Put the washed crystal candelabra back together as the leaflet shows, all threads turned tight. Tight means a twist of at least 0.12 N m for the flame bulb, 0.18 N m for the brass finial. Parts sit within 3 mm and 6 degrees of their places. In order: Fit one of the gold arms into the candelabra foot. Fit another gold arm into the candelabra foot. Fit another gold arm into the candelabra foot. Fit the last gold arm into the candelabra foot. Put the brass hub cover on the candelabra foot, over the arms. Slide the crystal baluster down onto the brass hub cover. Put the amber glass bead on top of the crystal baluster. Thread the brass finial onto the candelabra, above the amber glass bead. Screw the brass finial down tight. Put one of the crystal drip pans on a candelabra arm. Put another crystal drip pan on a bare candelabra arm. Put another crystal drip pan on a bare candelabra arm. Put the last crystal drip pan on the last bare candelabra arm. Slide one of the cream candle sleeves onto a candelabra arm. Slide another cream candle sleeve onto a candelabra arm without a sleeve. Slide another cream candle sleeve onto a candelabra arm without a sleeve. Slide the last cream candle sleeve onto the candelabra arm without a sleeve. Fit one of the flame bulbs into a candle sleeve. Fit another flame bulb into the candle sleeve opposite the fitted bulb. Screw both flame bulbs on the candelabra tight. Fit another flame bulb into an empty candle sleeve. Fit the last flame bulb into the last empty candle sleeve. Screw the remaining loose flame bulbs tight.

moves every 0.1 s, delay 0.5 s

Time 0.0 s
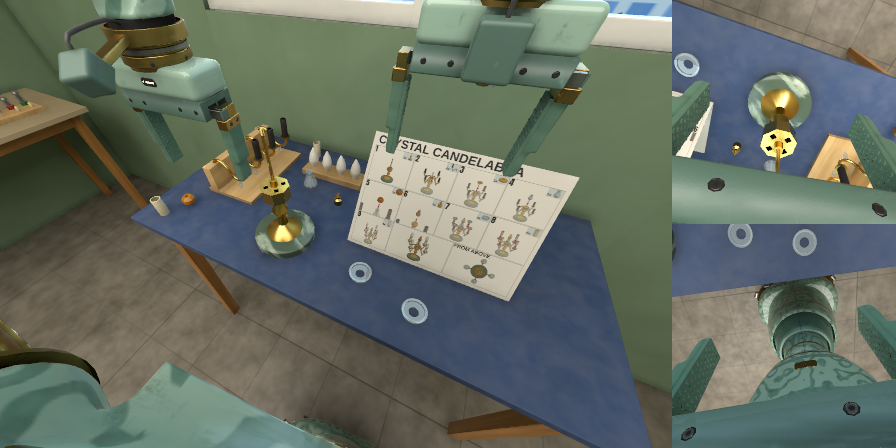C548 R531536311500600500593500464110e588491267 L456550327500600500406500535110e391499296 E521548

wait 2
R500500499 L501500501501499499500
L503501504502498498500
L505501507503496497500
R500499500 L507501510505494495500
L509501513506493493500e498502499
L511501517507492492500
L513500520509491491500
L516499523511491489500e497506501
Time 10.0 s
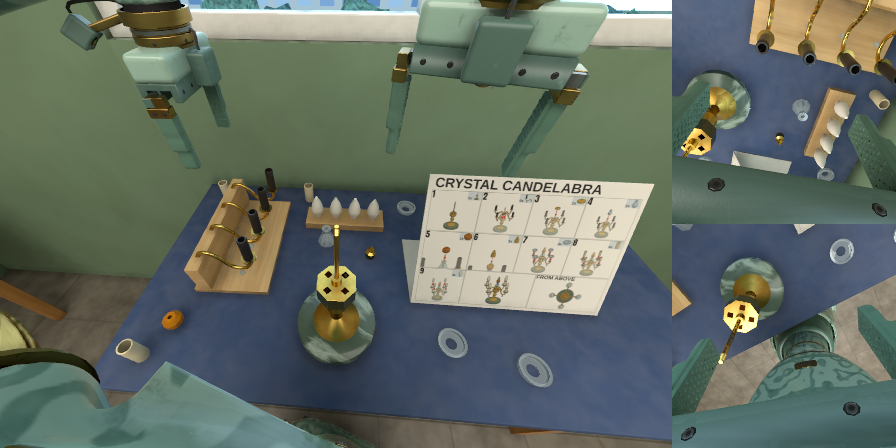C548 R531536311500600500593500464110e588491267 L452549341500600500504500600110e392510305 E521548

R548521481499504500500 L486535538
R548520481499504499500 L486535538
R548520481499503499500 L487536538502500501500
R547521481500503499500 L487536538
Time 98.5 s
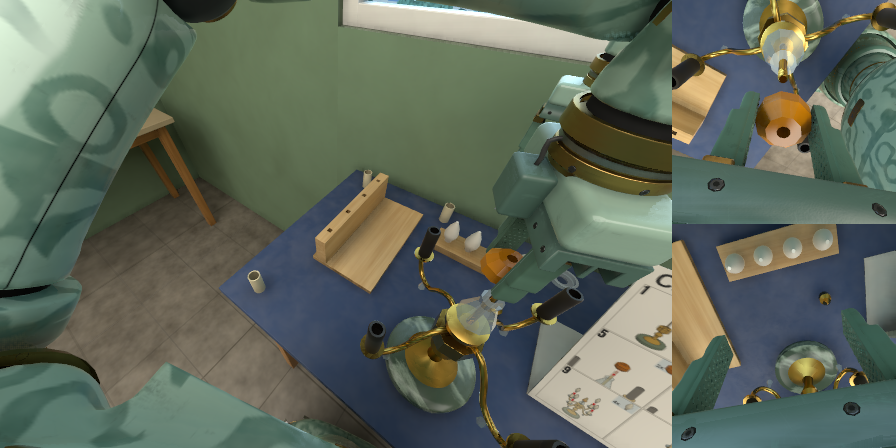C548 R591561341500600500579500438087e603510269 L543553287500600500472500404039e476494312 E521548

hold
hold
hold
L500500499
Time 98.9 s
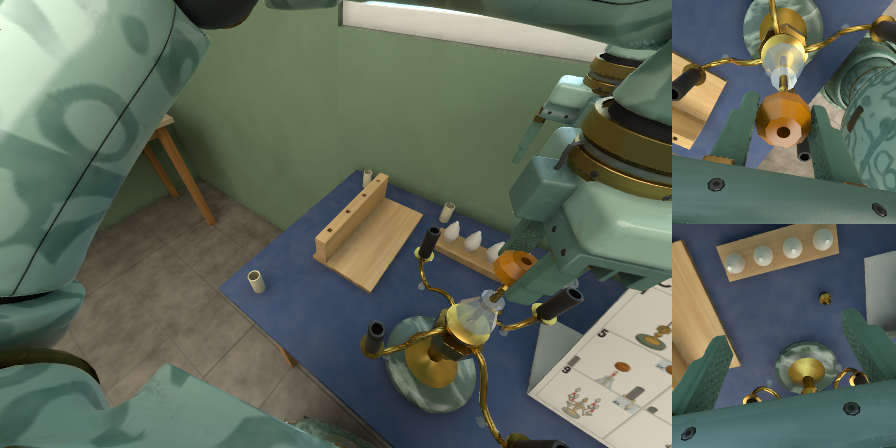C548 R591561341500600500579500438087e602510270 L547554287499600500472500404039e480495310 E521548

hold
L500502499
L500504499
L500504499
L500504499
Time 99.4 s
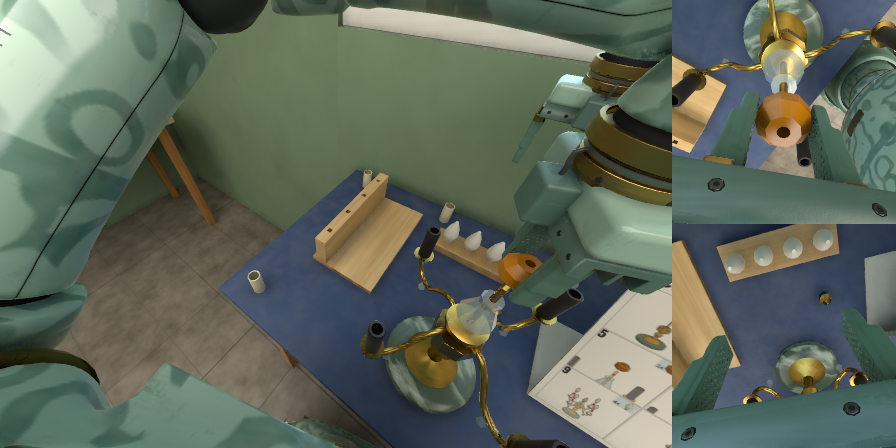C548 R591561341500600500579500438087e602510270 L548554287500600500472500404039e480496310 E521548

hold
hold
hold
L500507500
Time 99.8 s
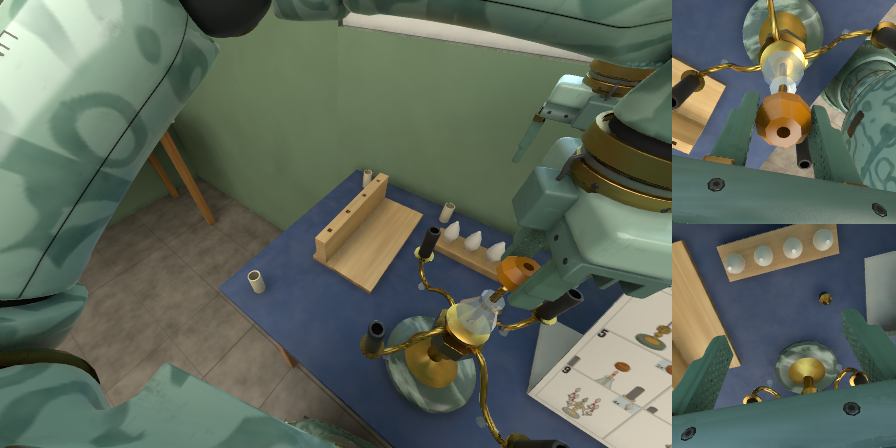C548 R591561341500600500579500438087e602510270 L548556286500600500472500404039e481496310 E521548

L500514500
L499518500
L499517500
L499514499
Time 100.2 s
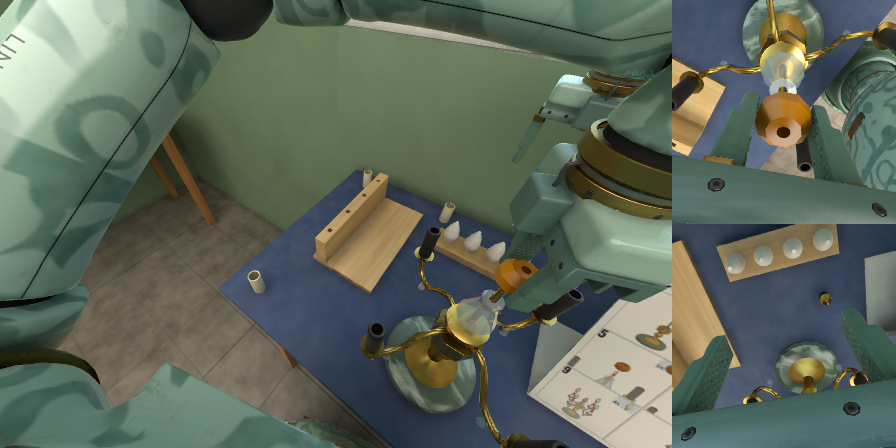C548 R591561341500600500579500438087e603510270 L548557286500600500472500404039e481497311 E521548

L500509499
L500504499
L500501499500500500513
hold
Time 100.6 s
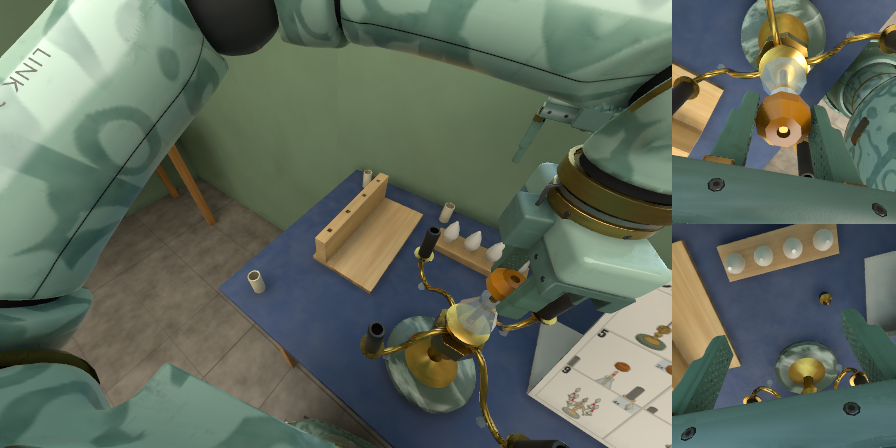C548 R591561341500600500579500438087e602510270 L548563287500600500472500404039e482499312 E521548

hold
L499500500
hold
hold
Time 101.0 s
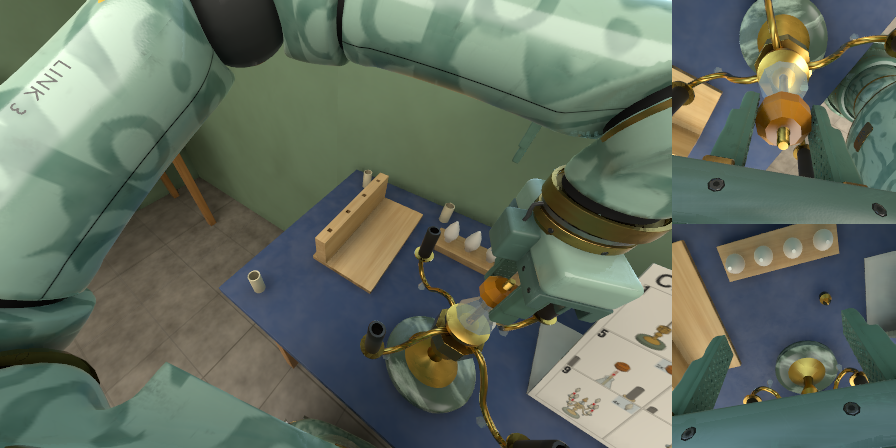C548 R591561341500600500579500438087e603510270 L548566287500600500472500404039e482502313 E521548

L500498499
L500489499
L500479499500500500504
L500473499
L500474499
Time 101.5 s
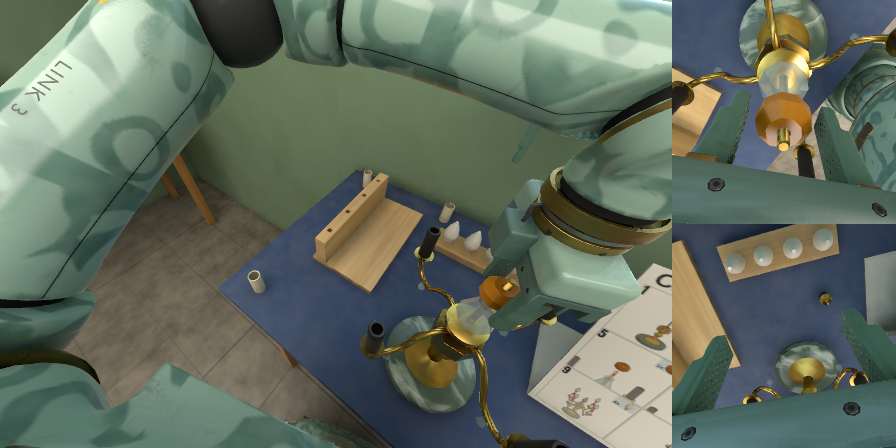C548 R591561341500600500579500438087e603510270 L548566287500600500472500404052e482502313 E521548

L499483500
hold
hold
L500500499
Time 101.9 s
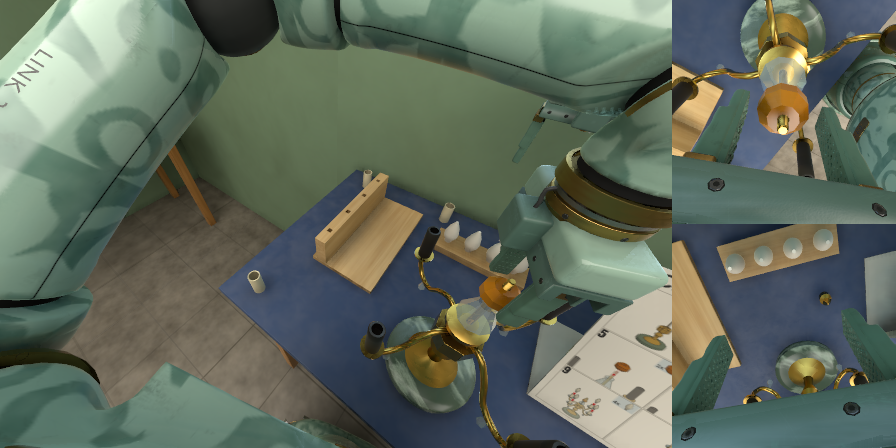C548 R591561341500600500579500438087e603510270 L548561286500600500472500404056e482500312 E521548

hold
hold
hold
B500501498
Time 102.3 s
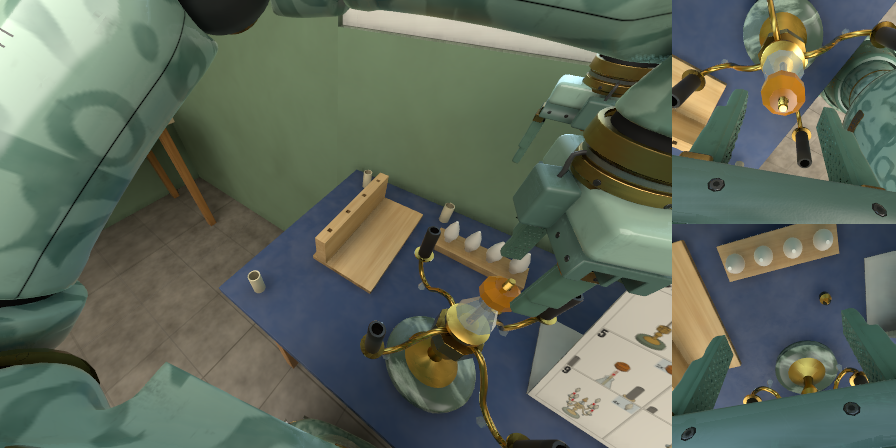C548 R591561341500600500579500438087e603510270 L548555287500600500472500404056e481496310 E521548

B499502493
B499503485
B498505475
B498508466
B497510458
R499499499 B497511451
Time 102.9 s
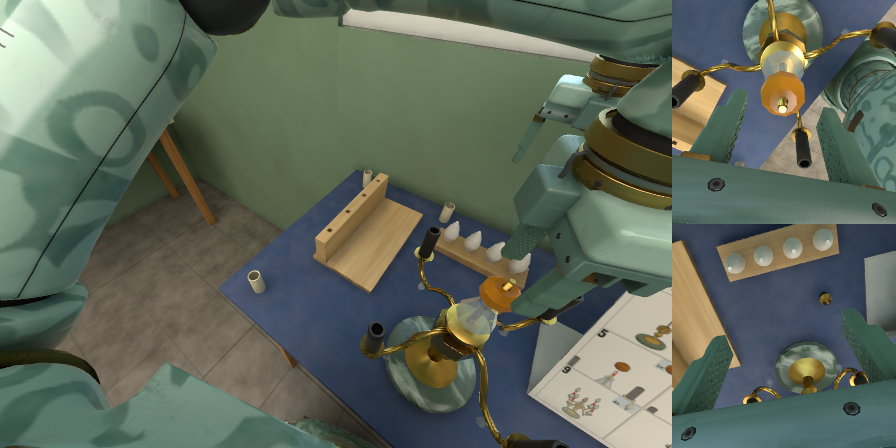C548 R591561341500600500579500438087e602510270 L548555286500600500472500404056e481496310 E521548

B496513444
B496514438
B496515432
B495517427
